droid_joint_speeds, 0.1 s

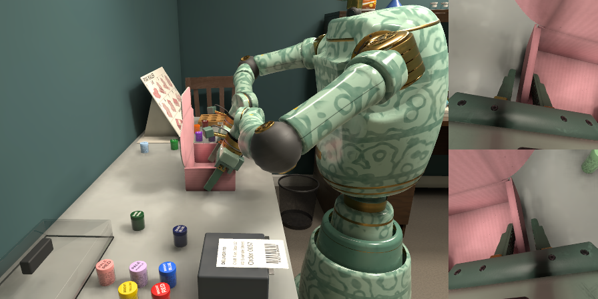R joints 88 32 -107 118 63 -93 126, 489 -106 807, 53 0 -85, 2 -100 1, 30. L joints 72 33 -92 119 62 -106 124, 481 107 805, 53 2 -85, 2 -100 -1, 30. Torso joints 264. Base. Camera 396 954 1207, 5 -94 -33, -100 -4 -1

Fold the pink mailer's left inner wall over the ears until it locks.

[0.74, 0.08, 0.24, -0.02, 1.71, 0.10, -0.59, 0.72, 0.63, 0.03, 0.42, 0.01, 1.89, -0.36, -0.12, 0.73, 0.006, 0.000, 0.000, 0.00]
